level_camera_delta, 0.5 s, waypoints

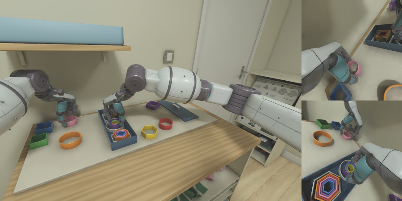R -160 356 554, 1 100 0, -86 1 52, 34, tips 21 21 153, 22 96 155, 9 55 79. L -394 367 579, 0 100 -1, -5 -1 -100, 39, tips 22 -17 153, 21 -99 155, 8 -54 92. Base. Camera 1288, 1 40 91, 100 -4 0

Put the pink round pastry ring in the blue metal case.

R501480499500500500519t500485500i499514500m500498511 L503476500500500500483t500488499i501512499m501500492 B500500500
